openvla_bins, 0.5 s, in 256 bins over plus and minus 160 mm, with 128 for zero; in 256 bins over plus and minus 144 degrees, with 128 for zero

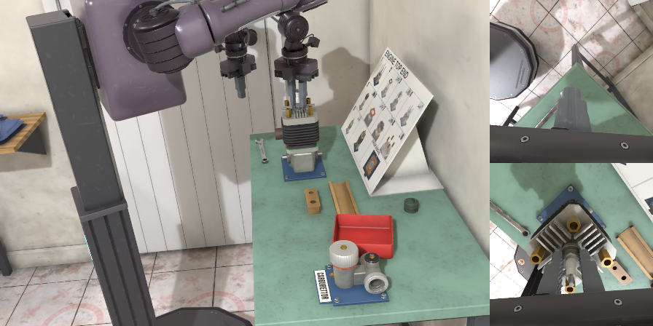R 147 -169 1449, 11 87 47, 79 20 -57, 20. L -11 -226 1719, 11 88 47, 77 -37 51, 0. Base. Camera 755, -11 -88 -47

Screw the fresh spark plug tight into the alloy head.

127 127 129 128 128 128 71 128 128 128 128 128 128 1 128 128 128
